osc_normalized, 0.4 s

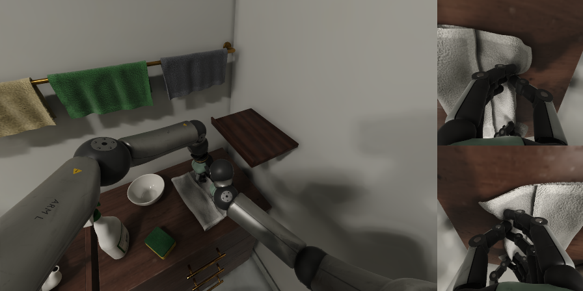R 539 -86 44, 20 -7 -98, -47 87 -16, 1, tips 0 -7 145, 23 -2 144, 0 12 148, -23 -4 145. L 670 -27 43, 18 -10 -98, 35 -92 16, 2, tips 0 8 144, 23 2 143, 0 -12 148, -23 -18 144. Base. Head -8 42. Camera 139 -11 705, 73 -10 -67, -14 -99 0

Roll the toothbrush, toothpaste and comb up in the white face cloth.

[0.092, -0.196, 0.073, -0.218, -0.201, -0.086, 1.00, 0.000, 0.000, 0.000, 0.000, 0.000, 0.000, 0.000, 0.000, 0.000, 0.000, 0.000, 0.000, 0.084, -0.209, 0.070, -0.298, -0.116, 0.002, 1.00, 0.000, 0.000, 0.000, 0.000, 0.006, 0.003, 0.000, 0.000, 0.000, 0.000, 0.000, 0.000, 0.000, 0.000, 0.000, 0.000, 0.000]
